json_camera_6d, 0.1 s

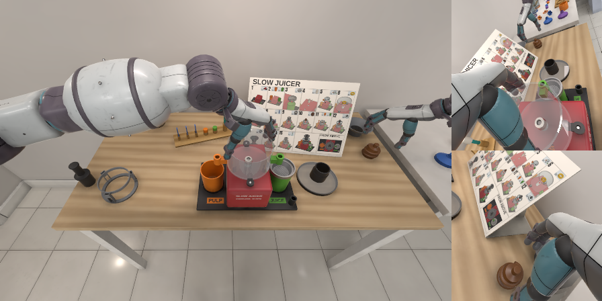R 626 -55 772, -2 67 74, -64 -57 51, 95, tips 21 0 153, 34 115 155, 9 116 155. L 74 -16 581, 1 68 74, -86 39 -34, 119, tips 21 21 148, 30 -135 151, 6 -131 154. Base. Head 0 48. Camera 642, 0 -67 -74
{"right": {"position": [0.626, -0.055, 0.772], "rotation": [-0.766, 0.468, -0.441, -0.643, -0.574, 0.507], "gripper": 0.095, "thumb": [0.021, 0.000, 0.153], "index": [0.034, 0.115, 0.155], "middle": [0.009, 0.116, 0.155]}, "left": {"position": [0.074, -0.016, 0.581], "rotation": [0.513, 0.628, -0.585, -0.859, 0.386, -0.338], "gripper": 0.119, "thumb": [0.021, 0.021, 0.148], "index": [0.030, -0.135, 0.151], "middle": [0.006, -0.131, 0.154]}, "base": [0.000, 0.000, 0.000], "head": [-0.001, 0.837]}

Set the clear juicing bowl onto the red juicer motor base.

{"right": {"position": [0.626, -0.055, 0.771], "rotation": [-0.766, 0.468, -0.441, -0.643, -0.574, 0.507], "gripper": 0.095, "thumb": [0.021, 0.000, 0.153], "index": [0.034, 0.115, 0.155], "middle": [0.009, 0.116, 0.155]}, "left": {"position": [0.074, -0.008, 0.588], "rotation": [0.513, 0.628, -0.586, -0.858, 0.386, -0.337], "gripper": 0.119, "thumb": [0.020, 0.011, 0.150], "index": [0.028, -0.117, 0.156], "middle": [0.007, -0.122, 0.155]}, "base": [0.000, 0.000, 0.000], "head": [0.000, 0.836]}
